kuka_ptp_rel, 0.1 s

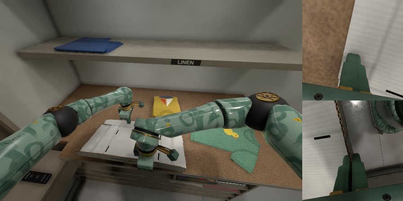R joints 91 5 -105 106 -129 93 -12, 343 38 101, 2 -1 -100, -100 4 -2, 2. L joints 76 16 -85 45 102 -89 -37, 604 191 16, 0 0 -100, -100 4 0, 0. Torso joints 337. Base. Head 6 40. Camera 150 8 582, 76 7 -64, 10 -100 0

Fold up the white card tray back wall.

R: PTP_REL {A1 0.73, A2 0.57, A3 1.40, A4 -2.22, A5 3.76, A6 0.94, A7 -4.03}
R: GRIP(2.5)
